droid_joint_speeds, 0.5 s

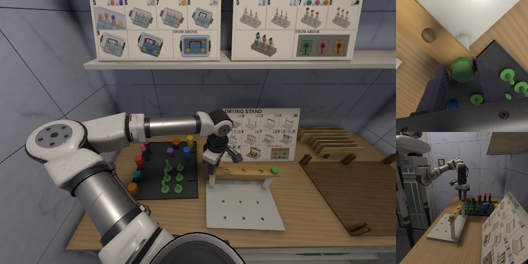R joints -57 108 84 132 73 82 -131, 582 -68 173, 0 0 -100, -83 55 0, 37. Torso joints 638. Base. Camera 255 -1 639, 76 -1 -65, -1 -100 0

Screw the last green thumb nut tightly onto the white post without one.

[-0.01, 0.10, 0.04, 0.00, -0.05, -0.09, -1.03, 0.83, -0.001, 0.000, 0.000, 0.000]
